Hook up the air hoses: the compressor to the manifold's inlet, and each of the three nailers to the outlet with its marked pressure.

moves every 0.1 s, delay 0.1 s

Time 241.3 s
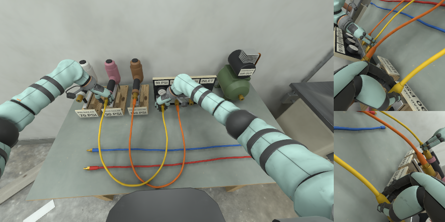C551 R493643367496599515400497494009t516530603i522552606m507552606e556590305 L423626363485598512402486490009t514470604i520449606m507448605e392576288 E497549

R504500507499501519500 L496500506501499481500
R504500507499501517500 L497500506502499483500
R503501507499501514500 L497501507501499486500
R502500507500501509500 L498500507501499492500
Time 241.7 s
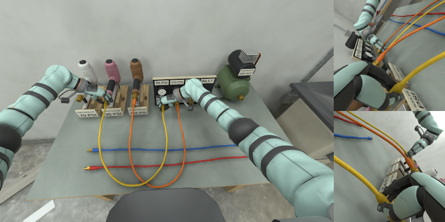C551 R494643367471595513404471494009t516530603i522552606m507552606e557594302 L422626363511598514401512489009t514470604i520448606m507448606e393580287 E497549

hold
L500500507500499499500
hold
L500500506
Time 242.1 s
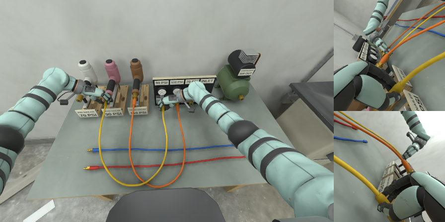C551 R493643368466593514406466494009t516530603i522552606m507552606e557595302 L422626363515598514402517489009t515470604i520448606m507448606e393580287 E497549

R501500504 L500500503
R501500499 L500500499
R502500497 L500500497
R502499496 L500500496
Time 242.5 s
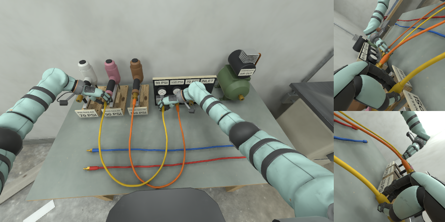C551 R494643365466593514406466495009t514530603i522552606m506552606e560596299 L422626361515598514402517489009t513470603i519448606m507448606e391581284 E497549

R502499496499500500500 L501500496
R502499496 L501499495
R501499496
hold
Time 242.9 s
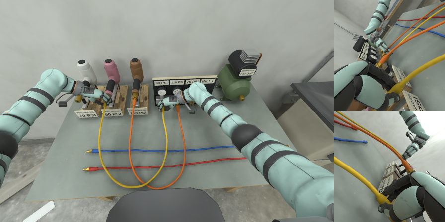C551 R494643364466593513406466495009t513530603i522552606m506552606e561597296 L423626359515598514402517489009t512470603i519448606m507448606e390581281 E497549

R502499496 L501499495
hold
hold
Rt505527486i496484493m499484492 L500499497t505472486i498516494m498516492
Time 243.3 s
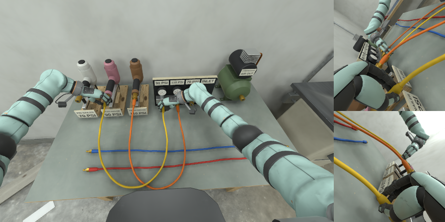C551 R494643363466593513406466495009t513530603i522552606m506552606e561597296 L423626359516598514402517488009t512470603i519448606m507448606e390581280 E497549

R501499497t501505498i499497499m500497499 Lt501495498i500503499m500503499
Rt500499500i500501500m500501500 L501499497t500501500i500499500m500499500
R502497496t500499500i500502500m499501500 L500498497t500501500i500499500m500499500
R506489494501500500500t500499500i500502500m499502500 L499490494t500501500i500498500m500498500
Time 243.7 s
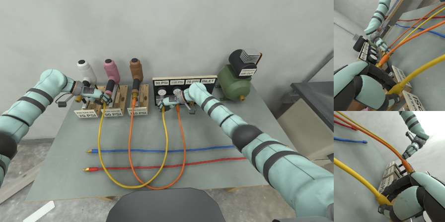C551 R494643364466593513406466495013t512528604i522553606m507554606e561597296 L423626359516598514402517489013t511472604i519447606m507446606e390581281 E497549

R513481491502502500500t501499500i500502500m499502500 L498481490502499500500t501502500i500498500m500498500
R525478483505506500500t500493500i499506499m499506499 L497477483506495500500t501508500i500493499m500494499
R536480476508511499500m500504499 L497478476509491499500i501496499m499496499
R539485474511513499500t500494500i499504499 L498484473511490499500
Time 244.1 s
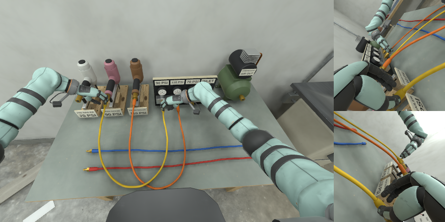C551 R502635359468592521405467500020t513525604i522557606m506558606e579602287 L421619354514597521403518484021t512476604i519442605m507442606e380580269 E497549

R538491475512513499500t500497501i499501500 L499491474512490499500t500503501i501500500m499500500
R538494476512514499500t500498501 L499495477512490498500t500501501
R538495478511514499500 L499496478512490498500
R538495478511514499500e522513451 L499496478512490499500
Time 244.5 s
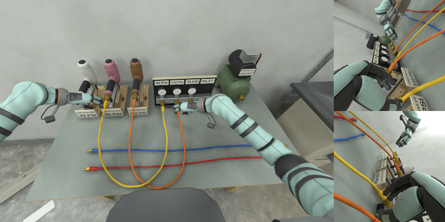C551 R519632349477587543406468514026t513520604i520559605m506559605e596608269 L420615345511591540407523473027t512480604i520441605m506441605e372582252 E497549

R539495478511514498500m499500500e515513447 L499496477512489499500
R543496478510515498500e513509447 L499498476511489500500
R547497479508515498500e511505448 L498499476510488500500
R550499482505515497500 L498502477508487501500
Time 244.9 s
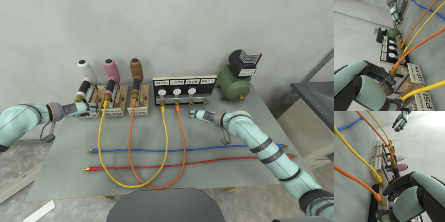C551 R537630340490580560410467529026t513520605i520559605m505559605e603612246 L419614336503582557413530462026t512480605i520441605m506441606e369583234 E497549

R551499485502514497500 L498505477505486502500
R551500487501514497500 L497509479503485502500
R551501488500514497500 L495511480501484503500
R552501488499513497500e506493470 L495512480499484504500
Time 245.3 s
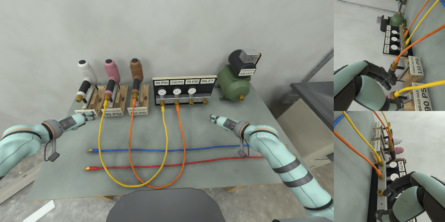C551 R560629334507578563417469547026t513520605i520559605m505559605e608608230 L417617326488578561422531445026t512480605i520441605m506441606e375594220 E497549

R552501488499513497500 L494512481499484504500
R552501488499514497500 L494513481499484504500
R552501488499514497500 L494513481498484504500
R552501488499514497500 L495513481498484503500
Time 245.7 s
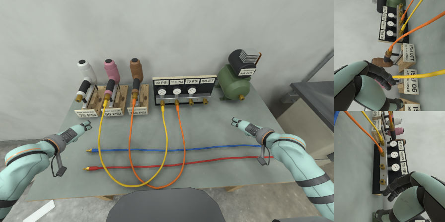C551 R583630329521578559427473562026t513520605i520559605m505559605e610604218 L413623317470578555436526427026t512480605i520441605m506441606e390607208 E497549

R552501488499514497500e499494480 L495513482498484503500
R552501488499514497500e497496483 L495513482498484502500
R551502488498514497500e496497485 L496514481498484501500
R548506486497516498500 L497515482497485500500
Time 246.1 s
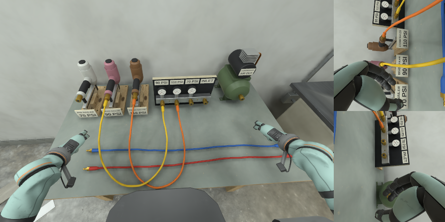C551 R606630323536578552440477576026t513520605i520559605m505559605e610600211 L410630309455578543456522413026t512480605i520441605m506441606e407615200 E497549

R546510484497518500500 L497515483496485498500
R538514483496518502500 L497516483496484497500
R530517483495518504500 L498516483497485496500
R526518484495519505500 L499516483497485495500e528502491
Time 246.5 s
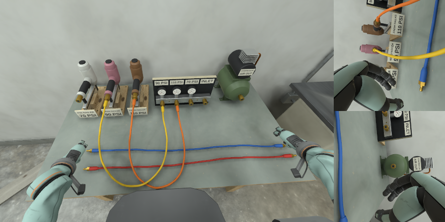C551 R624636316545581537462480590026t513520605i520559605m505559605e605604207 L409637300449582527478519404026t512480605i520441605m506441606e424618194 E497549

R523518484495518505500 L498516484497485495500e518501494
R518516486496515504500 L498514487497488496500e509499495
R514512490497512503500 L498510490497491496500e503498497
R510508493498508502500 L498507493498493497500e500498498
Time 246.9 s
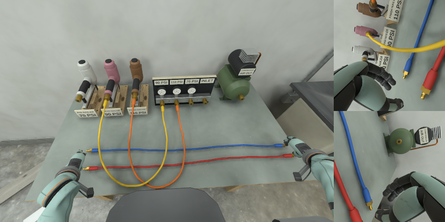C551 R634643308546586521486484598026t513520605i520559605m505559605e598609207 L409644293451586514499515401026t512480605i520441605m506441606e429618192 E497549

R506505495498506502500 L499505495499495498500e500499498
R503503497 L499502497e500500499
L499500500500499500500
hold
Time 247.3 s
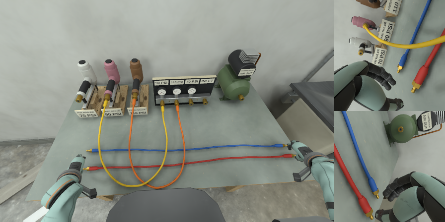C551 R637646306546588516493486599026t513520605i520559605m505559605e597610208 L408646291453587510505514401026t512480605i520441605m506441606e429618191 E497549

hold
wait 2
R498498501 L499499501
R498498502 L498499501
L498500501
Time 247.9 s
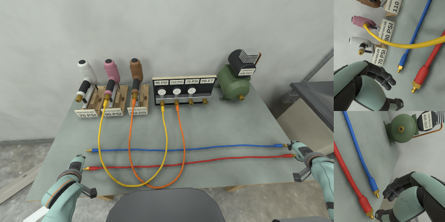C551 R636646306546588516493486599026t513520605i520559605m505559605e597610208 L408646291452587510506514401026t512480605i520441605m506441606e429618192 E497549

hold
hold
R500501501499500502500 L500501501499500496500e492500502
R501503501497500506500 L501504502497501492500e486500505
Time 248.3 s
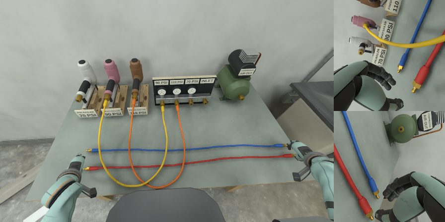C551 R636646307545588515493486599026t513520605i520559605m505559605e598610208 L408646291453588510506514401026t512480605i520441605m506441606e427618192 E497549

R501506502496499510500 L501507503496501488500e486501507
R501509503495499512500 L502509504496501485500e485501509
R502510503494499513500 L504510504495501483500e481500509
R503509502494499513500 L506510504495501484500e483500510
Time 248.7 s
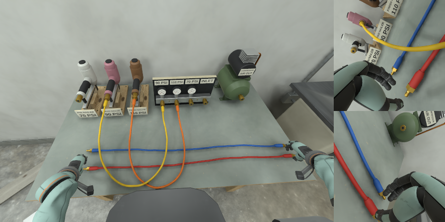C551 R637650307531595510494492599026t513520605i520559605m505559605e605606212 L410650293471596505506507400026t512480605i520441605m506441606e420618196 E497549

R503510502495499511500 L513510504497501490500
R502511502497499508500 L520510503499500495500
R502511501498500505500 L515511501500500498500
R502510500 L506511500
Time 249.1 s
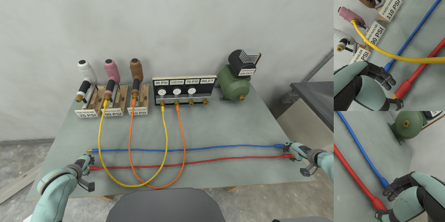C551 R638656308516599504494497600026t513520605i520559605m505559605e609604216 L417655294484599501506502400026t512480605i520441605m506441606e422619197 E497549

R500505500 L501508500
hold
hold
Lt501500500
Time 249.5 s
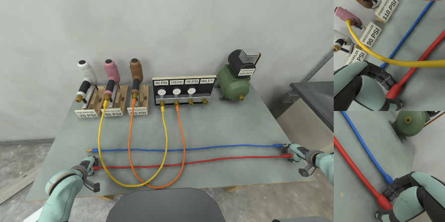C551 R638658308515599503494498600026t513520605i520559605m505559605e609604217 L418658294484599502506502400026t512480605i520441605m506441606e422619197 E497549

Rt500503500i500497500m500497500 Lt501497500i500502500m500503500
R499500500t500505500i500495500m500495500 Lt501494500i500504500m500506500
R499501500t500505500i500494500
Rt500505500i500494500m500495500 Lt501494500i500505500m500506500
Rt500505500i500493500m500495500 Lt501494500i500505500m500506500
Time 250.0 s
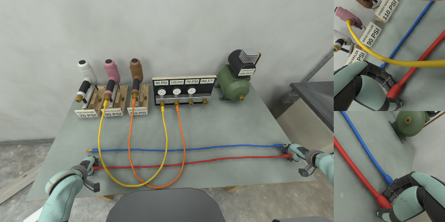C551 R638658308515599504494497600019t513524605i520557606m505555605e608605217 L418658294485599501506502400020t512478605i520444605m506446606e422619197 E497549

Rt500505500i500492499m500495500 Lt500494500i500505500m500506500
R500502500t500500499i500492499m500499500 Lt500493499i500505500m500506499
Rt500500499i499491499 Lt500498499i500505500m500501499
Rt501508497i499495498m500496498 Lt501493498i500502499m499504498
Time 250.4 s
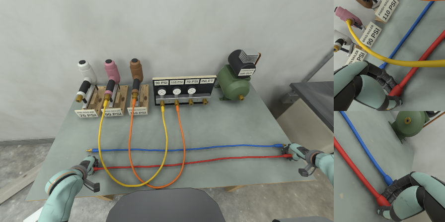C551 R638658308515599504494497600014t513525605i521552606m505552606e609605217 L418658294485599501506502400014t512476605i520449606m506450606e422619198 E497549

Rt501517495i498492497m500492497 Lt501485496i499504498m499507497
Rt502522493i498490496m500490496 Lt502478493i498506497m499510496
Lt503476492i498508497m499510495
R500500499t502519493i498489496 L499499501
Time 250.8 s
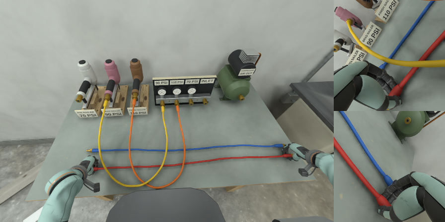C551 R638658308515599504494497600011t513528604i521551606m506551605e609605217 L418658294485599501506502400011t512474605i520450605m505451606e422619198 E497549

R499494499499500499500m499490495 L499493501500500501500t503478492m500511495
R499485500500500498500 L500484501500500502500
R498475501500500496500e502496494 L501475500500500504500t501481494i499507498m500509496
R497471500500500494500 L501471500500500506500t501484495i499506498m499508496
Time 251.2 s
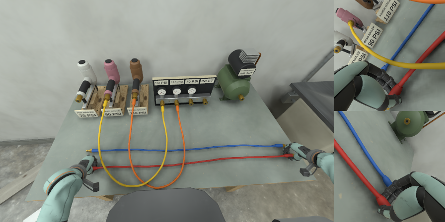C551 R638654308518598504494497600010t513528604i521551606m505551605e609603215 L418653294482598501506502400011t513474605i520450605m507451606e423620198 E497549

R497480499500500495500 L500481500m498509496
R498492500 Lt501482493i499508497m499510495
L499499500t501480493i499509497m499511495
Lt501479492
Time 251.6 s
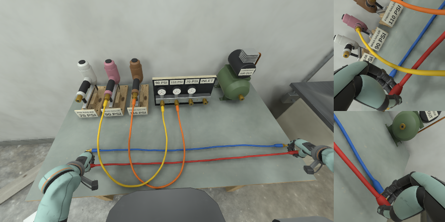C551 R637647308523597504494498600010t513528604i521551606m505551605e610602214 L418647294478598501506503400011t513474605i520450605m506451606e425621199 E497549

hold
L499499500 B495500500
B482500501
L499498498500500500500 B467500502
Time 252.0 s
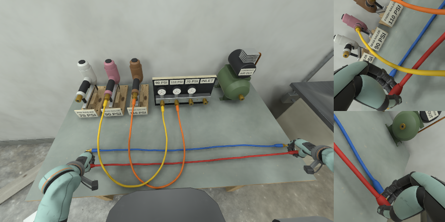C551 R637648307523597503494498600010t513528604i521551606m505551605e610602210 L418647293478598501506502400011t513473605i520450605m506450606e425620195 E497549

B455499503
B448499503
B446500503
R500499501 B449500503
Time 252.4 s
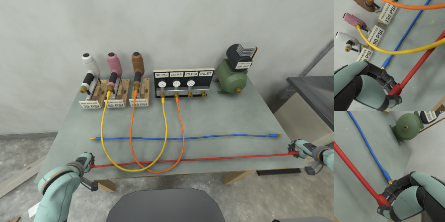C551 R637647307523597504494497600010t513528604i521551606m505551605e610602211 L418646293478597501506503400011t513473605i520449605m506450606e425620196 E497549

B458499502
B472499501
B487500501
hold
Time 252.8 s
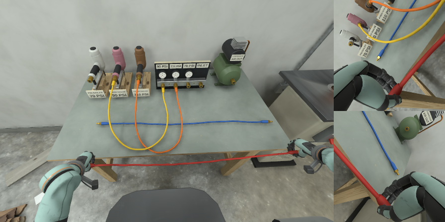C551 R637647310523597504494497600010t513528604i521551606m505551605e610602217 L418647296478597501506503400011t513473605i520450605m506450606e424621203 E497549

hold
hold
hold
hold
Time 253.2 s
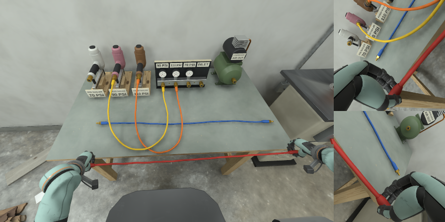C551 R637647307523597503494498600010t513528604i521551606m505551605e610602212 L418647293478597501506502400011t513473605i520450605m506450606e425621198 E497549

hold
hold
hold
hold
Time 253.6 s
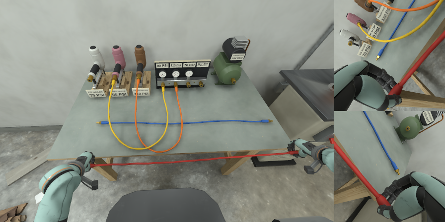C551 R637647308523597504494498600010t513528604i521551606m505551605e610602214 L418647294478597501506502400011t513473605i520450605m506450606e425621200 E497549

hold
hold
R497496499500496499500 L499497499500503501500
R493494498500492498500 L499495500500508502500
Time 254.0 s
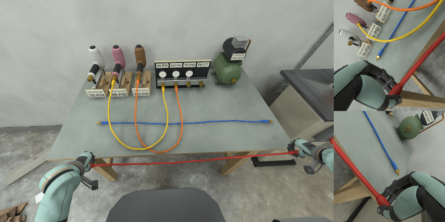C551 R637647308523597504493498600010t513528604i521551606m505551605e610602213 L418647294478597501505502400011t513473605i520450605m506450606e424620199 E497549

R490492497501488496500 L499494501500512503500
R487490497501485495500 L499493501501515504500
R487490497501484496500 L499492501501516504500
R487490497501483496500 L499492501500516504500
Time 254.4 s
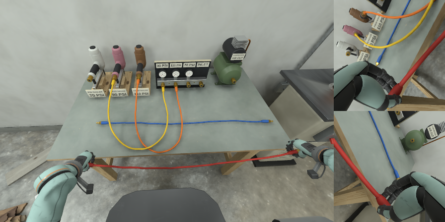C551 R633644307528596510473498596010t513528604i521551606m505551605e613597210 L418644294473596507486503401011t513473605i520450605m506450606e414617198 E497549

R487490497501483496500 L500492501500516504500
R487490498501483496500 L500491501501516504500
R485490498503483496500t500519493m500491497 L501491502502516504500
R484489498504483497500e500496494 L502491502502516504500
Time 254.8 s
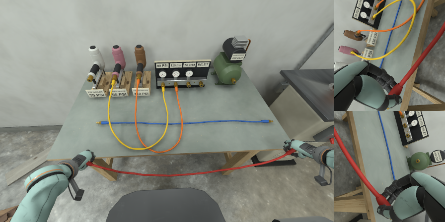C551 R627640306530593519449498586010t513528604i521551606m505551605e615592207 L418641295469594515462502408011t513473605i520450605m506450606e402612199 E497549

R483489498505484499500 L504490501504516502500
R481488499506484500500 L506490501505516501500
R481488499507484500500 L508490500506516501500
R480489500507484501500 L509489501507516500500
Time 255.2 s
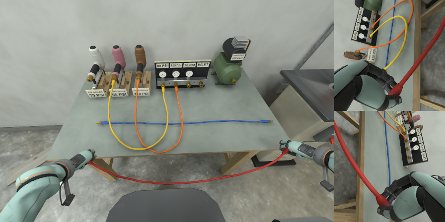C551 R619636306525590535429493570011t513528604i521551606m506551606e614592204 L421637296470591528440505420011t513473605i520450605m506450606e393605198 E497549

R480489500507484501500 L509489502507515500500
R480489501507484501500 L509490502507515499500
R479489502507484501500 L509490502507516499500
R476490505506484502500 L510490503507516500500
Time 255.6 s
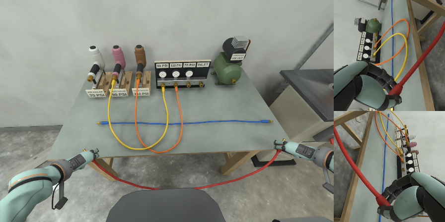C551 R610631306514586549415485550011t513528604i521551606m506551605e613593204 L426632297479587544423513438011t513473605i520450605m506450606e384597199 E497549

R471491510505483502500 L514490507506516499500
R467491515504483502500 L517491512505516498500e482489525
R463492521502483502500 L520492519504516499500
R461494525501484502500 L524493525503517499500
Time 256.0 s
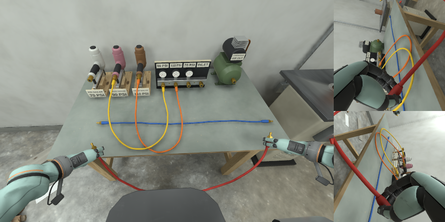C551 R596627312498582557405480525011t513528604i521551606m506551606e616595214 L433628301492583556410519460011t513473605i520450605m506450606e376592210 E497549

R459495526500485502500 L528493529501517498500
R458494526500485501500 L530493532500517498500
R457495524500486501500 L533494532500516498500e504506558
R456497522498489501500 L537496530499514499500t500480493i498510496
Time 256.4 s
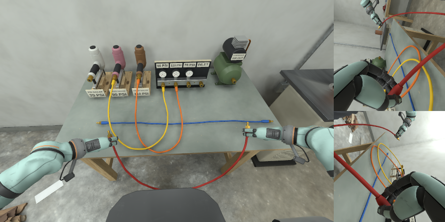C551 R577625322483581556402478502011t513528604i521551606m506551606e618597231 L446626314508581557404521484011t513473605i520450605m506450606e374593234 E497549

R454499518497492499500 L540498526497511500500
R453500515497493498500e489509538 L542499523496509501500
R452502512496496498500 L545501519495506502500
R452503510495498497500 L545503516495504503500
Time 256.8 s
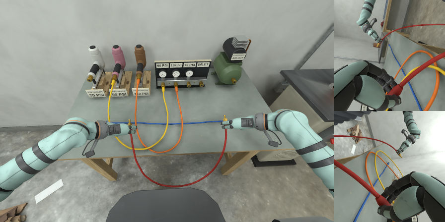C551 R557626330478584549402480491011t512528604i521551606m506551606e613601248 L465626325516584552402520499011t511474605i520450605m506450606e384599257 E497549

R459502508496498497500 L538502513496502502500
R468501505497499498500t503519493i498491497m499490495 L529501509496501502500
R482500502 L515500503t503479493i498508497
L504498499
